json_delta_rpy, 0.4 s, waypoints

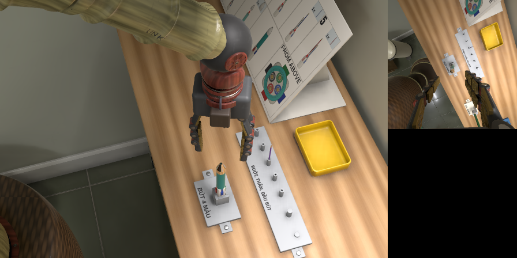R 463 221 234, 0 0 -100, 100 -9 0, 70. Base. Camera 453 -320 1127, -4 54 -84, 100 2 -3

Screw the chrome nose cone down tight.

{"arm": {"position": {"x": 0.8, "y": -0.2, "z": 4.1}, "rotation": {"roll": 0.0, "pitch": 0.2, "yaw": 0.0}}, "base": {"forward": 0.1, "left": 0.0, "turn_left": 0.0}}
